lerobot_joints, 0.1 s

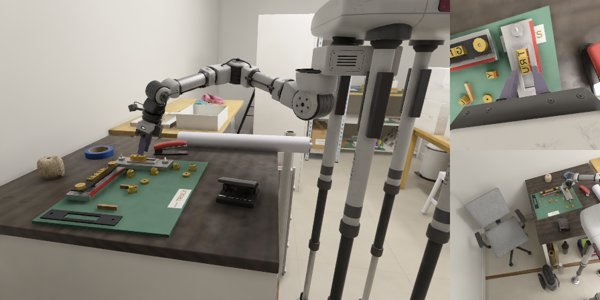R joints 46 104 -99 99 -94 69 59, 831 26 76, 33 -3 -94, -5 -100 1, 29. Torso joints 616. Base. Camera 436 917 404, 10 -94 -33, -99 -11 1
{"j1.pos": 45.6, "j2.pos": 104.3, "j3.pos": -98.5, "j4.pos": 99.5, "j5.pos": -94.2, "j6.pos": 69.3, "j7.pos": 59.0, "grip.pos": 27, "t1.pos": 615.6, "forward.pos": 0.0, "left.pos": 0.0, "turn_left.pos": 0.0}

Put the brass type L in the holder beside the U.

{"j1.pos": 43.3, "j2.pos": 105.8, "j3.pos": -99.2, "j4.pos": 99.8, "j5.pos": -94.0, "j6.pos": 69.9, "j7.pos": 66.2, "grip.pos": 29, "t1.pos": 615.3, "forward.pos": -0.1, "left.pos": -0.1, "turn_left.pos": 0.0}
